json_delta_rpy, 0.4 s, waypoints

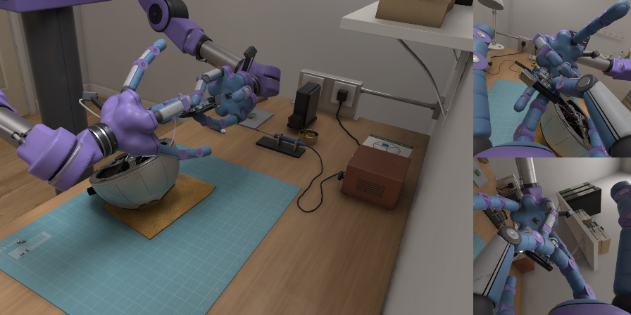R 664 -224 1031, 21 97 13, 85 -24 46, 0, tips 0 -9 163, 116 0 177, 0 9 164, -115 0 177. L 675 -187 1003, -12 -99 1, -49 7 87, 4, tips 0 12 178, 116 0 177, 0 -11 178, -115 0 177. Camera 1091 -835 1336, -38 78 -50, 88 47 8

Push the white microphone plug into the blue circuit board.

{"right": {"position": {"x": 5.5, "y": -1.1, "z": -12.3}, "rotation": {"roll": -0.4, "pitch": 0.1, "yaw": -0.2}, "thumb": {"thumb_x": 0.0, "thumb_y": 7.7, "thumb_z": -6.4}, "index": {"index_x": -0.1, "index_y": 0.0, "index_z": 0.1}, "middle": {"middle_x": -0.1, "middle_y": -10.9, "middle_z": -8.9}, "ring": {"ring_x": -0.1, "ring_y": 0.0, "ring_z": -0.1}}, "left": {"position": {"x": -0.2, "y": -0.1, "z": 0.2}, "grip": 0.00, "thumb": {"thumb_x": -1.0, "thumb_y": -31.9, "thumb_z": -24.4}, "index": {"index_x": 0.3, "index_y": 0.0, "index_z": -0.7}, "middle": {"middle_x": 1.5, "middle_y": 39.7, "middle_z": -32.5}, "ring": {"ring_x": -0.1, "ring_y": 0.0, "ring_z": -0.1}}}
